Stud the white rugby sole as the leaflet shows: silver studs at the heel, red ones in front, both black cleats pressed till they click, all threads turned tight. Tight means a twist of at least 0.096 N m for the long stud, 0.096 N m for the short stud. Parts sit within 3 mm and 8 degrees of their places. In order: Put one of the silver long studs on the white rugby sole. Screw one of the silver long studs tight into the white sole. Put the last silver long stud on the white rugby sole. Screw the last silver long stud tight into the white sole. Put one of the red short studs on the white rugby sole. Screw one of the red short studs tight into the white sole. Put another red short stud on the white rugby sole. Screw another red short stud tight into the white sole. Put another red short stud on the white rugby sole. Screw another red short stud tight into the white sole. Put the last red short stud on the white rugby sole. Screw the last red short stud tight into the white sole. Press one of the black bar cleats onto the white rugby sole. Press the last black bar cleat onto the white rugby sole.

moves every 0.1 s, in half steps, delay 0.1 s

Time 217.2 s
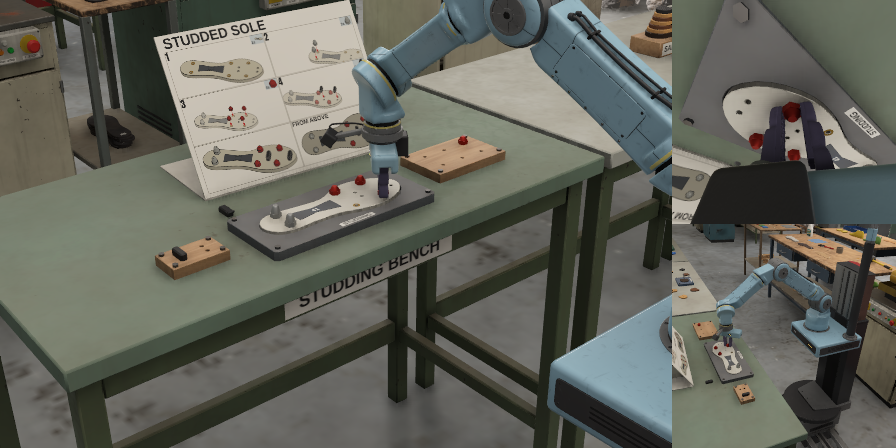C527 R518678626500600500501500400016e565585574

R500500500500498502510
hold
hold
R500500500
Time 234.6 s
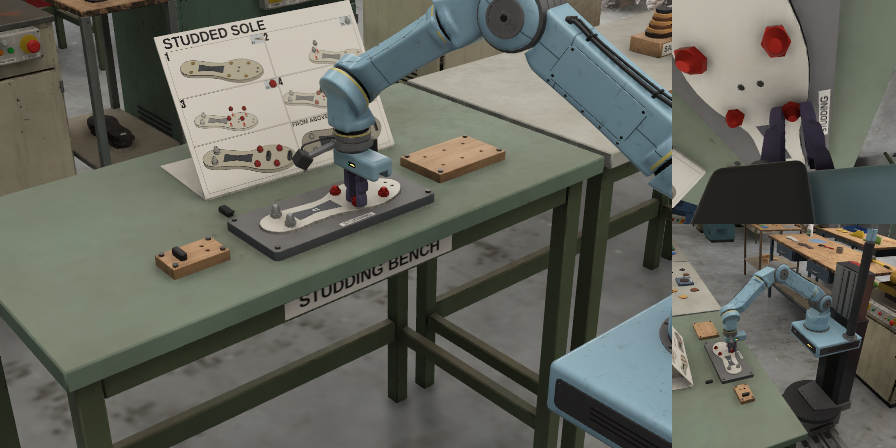C527 R505678617500600500544500410016e562588573

R504502502500578500500
R502502500500544500500
hold
R500502500500502500500
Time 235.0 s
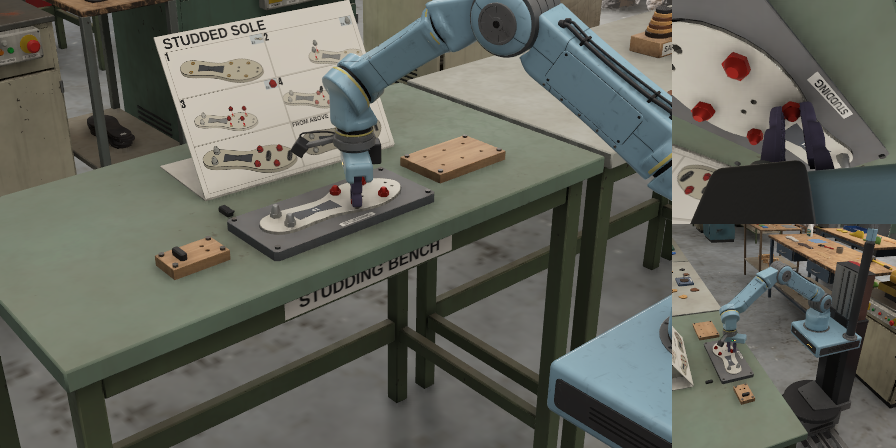C527 R506678617500600500508500400016e560587570

hold
R500502500500500500510
hold
hold
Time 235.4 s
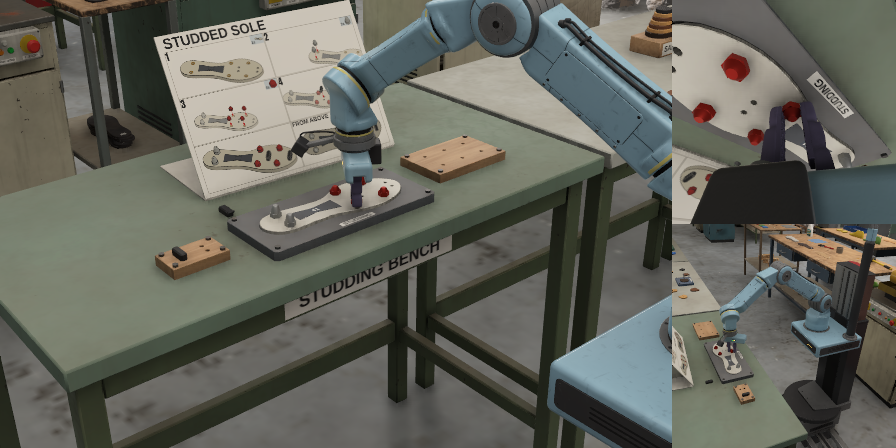C527 R506678617500600500507500400024e560587570

hold
R500500500500496500500
R498498504500480500500
R495496507500458500500
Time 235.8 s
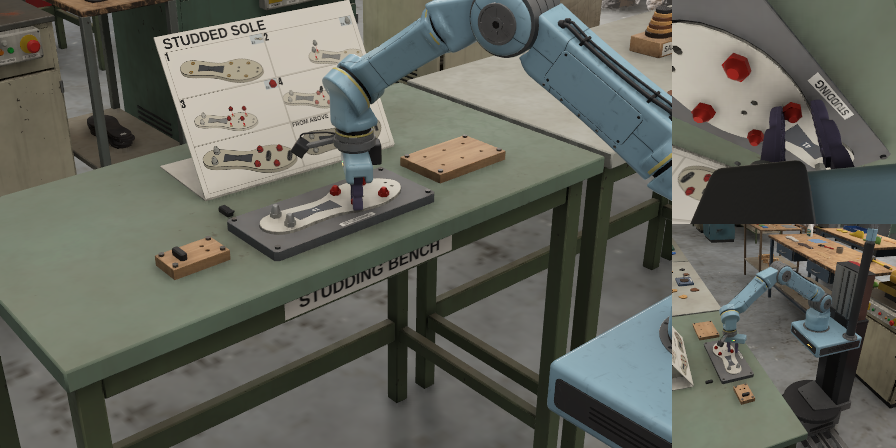C527 R506678617500600500510500400026e560587570

R492498503500426500500
R492500497500400500500
R491500495500390500500
R491500493500390500500
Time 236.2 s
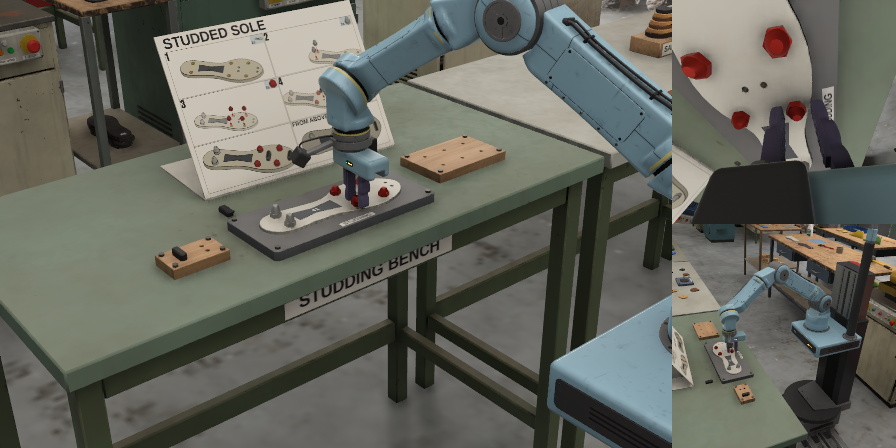C527 R504678617500600500573500432026e563589575

R493500491500388500500e519504524
R497500488500388500500e520502524
R501500488500390500500e518502520
R501500486500390500500e518502518
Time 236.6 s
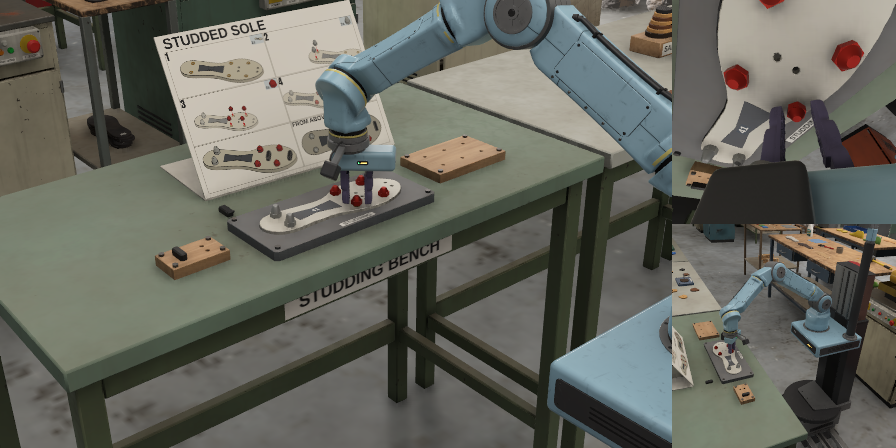C527 R503678615500600500600500499026e566589579

R503500490500388500500e518500518
R507500491500388500500e520500520
R509500491500390500500e522500520
R509500493500390500500e522502520
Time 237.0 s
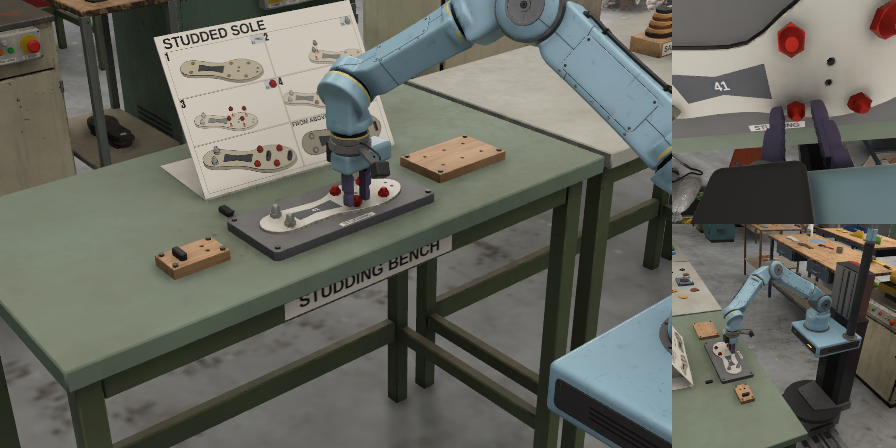C527 R505678612500600500558500582026e571589584

R510500497500392500500e520504520
R512502497500394500500e520504520
R512500499500394500500e520506522
R510500503500396500500e520508522
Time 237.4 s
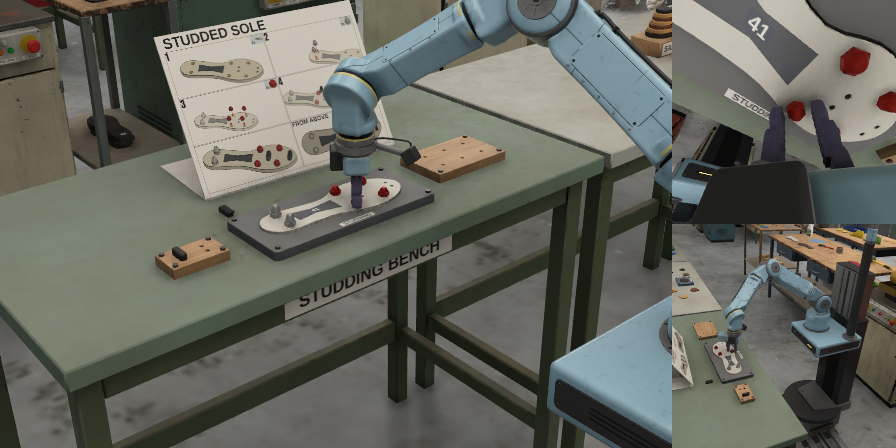C527 R507678612500600500489500599026e575590587

R511500505500396500500e518510520
R509500507500398500500e520512522
R505500508500414500500e516516522
R499502510500438500474e508516517
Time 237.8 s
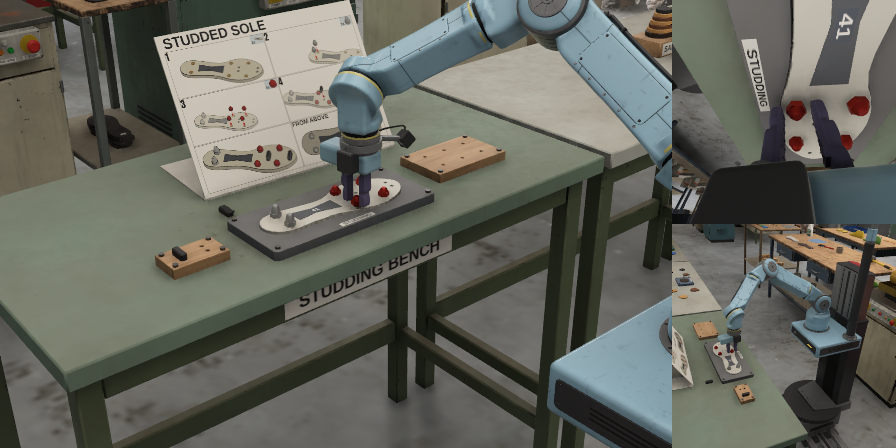C527 R509678613500600500418500558026e580593593

R497500506500462500500e501510508
hold
R498500500
hold
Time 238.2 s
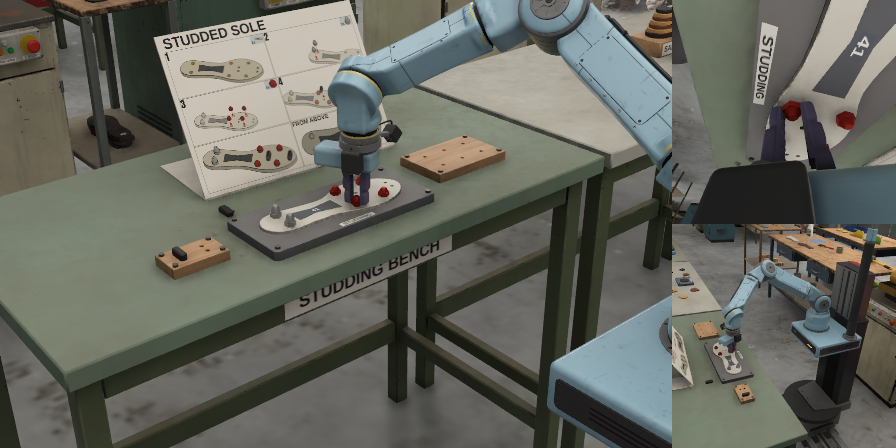C527 R508678614500600500410500543016e580594594

hold
R500500500
R500500498500524500500
R498500496500562500500
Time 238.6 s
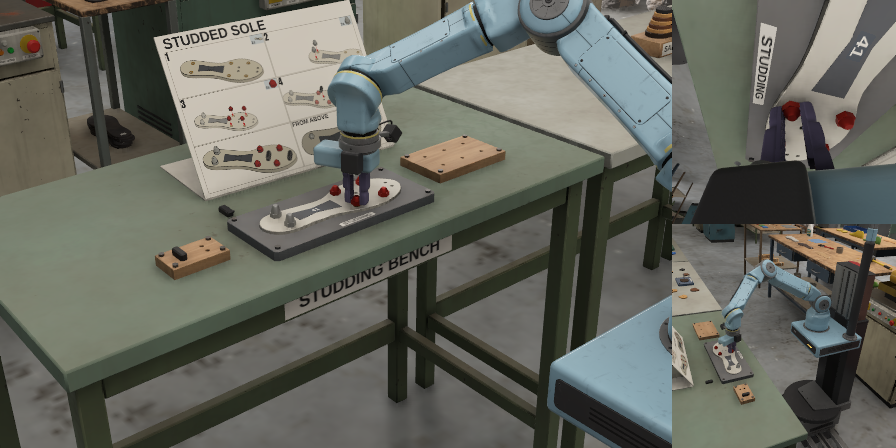C527 R508678614500600500413500550016e580594594

R495500494500588500500e481482476
R493500495500600500500
R494500497502604500500
R492500499500604500500
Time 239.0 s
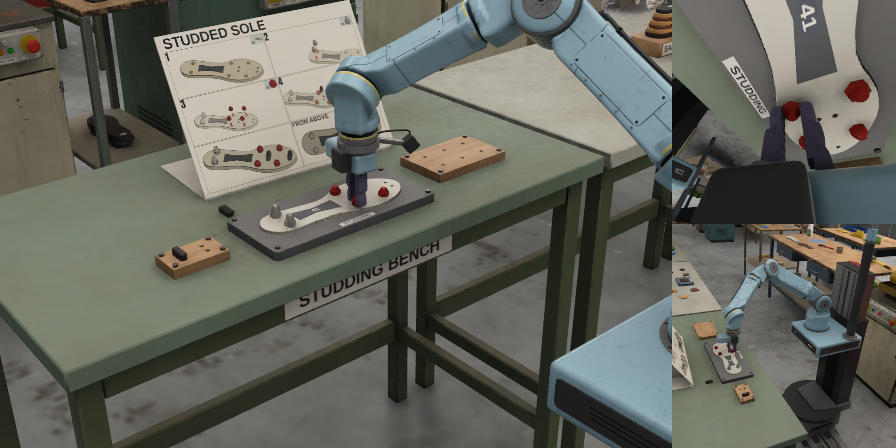C527 R507678613500600500469500595016e576591589

R492500499500604500500
R492500501502604500500
R492500503500606500500
R492500505500606500500
